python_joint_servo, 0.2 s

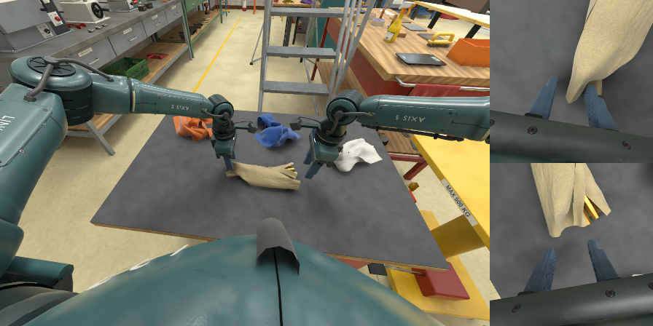R joints 95 36 -108 96 -84 68 -32, 479 -137 883, 0 11 -99, 100 -1 0, 45. L joints 93 24 -117 79 -79 60 -38, 521 110 830, 1 -9 -100, -100 0 -1, 40. Torso joints 383. Base. Head 7 49. Camera 107 10 1308, 65 8 -75, 13 -99 0
right.servo_j([1.650, 0.631, -1.893, 1.671, -1.471, 1.194, -0.554])
right.gripper.move(0.045)
left.servo_j([1.621, 0.412, -2.050, 1.386, -1.372, 1.051, -0.665])
left.gripper.move(0.040)
torso.move(0.383)
base.move(0.000, 0.000, 0.000)
head.move(0.126, 0.854)

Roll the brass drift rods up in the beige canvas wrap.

left.servo_j([1.597, 0.404, -2.059, 1.370, -1.382, 1.029, -0.669])
